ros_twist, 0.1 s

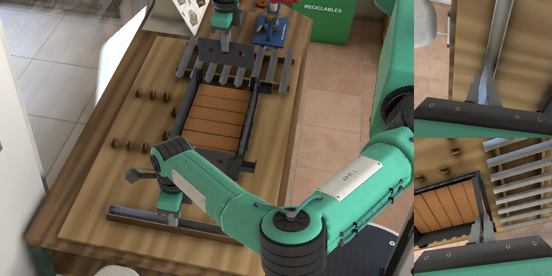R 562 -122 205, -6 0 -100, -1 -100 0, 4. L 537 387 68, 0 0 -100, 8 -100 0, 15. Base. Camera 252 1129 1121, 19 -68 -71, -96 -29 2

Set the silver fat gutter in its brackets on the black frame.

right_twist: {linear: {x: -0.020, y: -0.030, z: -0.084}, angular: {x: 0.00, y: -0.02, z: 0.27}}
right_gripper: {position: 0.000}
left_twist: {linear: {x: 0.000, y: 0.000, z: 0.000}, angular: {x: 0.00, y: 0.00, z: 0.00}}
left_gripper: {position: 0.015}
cmd_vel: {linear: {x: 0.000, y: 0.000}, angular: {z: 0.00}}
